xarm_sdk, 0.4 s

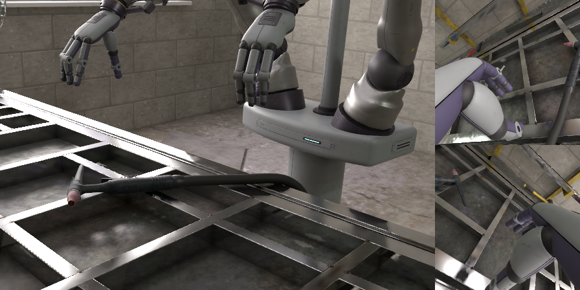R 633 -181 200, 0 0 -100, 99 14 0, 106, tips 16 -12 136, 28 115 137, 6 116 138, -18 116 134. L 564 264 239, 1 -1 -100, -90 -44 0, 59, tips 17 -14 137, 26 -89 138, 5 -89 138, -15 -89 134. Camera 1239 919 437, -64 -71 -30, -75 66 5
right.set_servo_cartesian([632.7, -181.5, 200.0, 180.0, 0.0, 98.2])
right.set_gripper_position(850)
right.move_thumb(16.4, -12.1, 135.7)
right.move_index(28.4, 114.7, 137.3)
right.move_middle(5.5, 115.7, 137.9)
right.move_ring(-17.6, 115.8, 133.9)
left.set_servo_cartesian([564.2, 263.7, 238.9, 179.9, -0.9, -64.0])
left.set_gripper_position(473)
left.move_thumb(16.7, -13.6, 137.1)
left.move_index(25.9, -88.8, 138.3)
left.move_middle(5.5, -88.8, 138.0)
left.move_ring(-15.2, -88.5, 134.0)

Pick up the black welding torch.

right.set_servo_cartesian([632.8, -181.5, 199.8, 180.0, 0.0, 98.2])
left.set_servo_cartesian([623.4, 218.5, 185.2, 180.3, -2.1, -47.8])
left.set_gripper_position(327)
left.move_thumb(17.2, -29.8, 134.4)
left.move_index(24.7, -78.1, 136.8)
left.move_middle(5.5, -82.3, 136.5)
left.move_ring(-15.3, -86.1, 133.9)
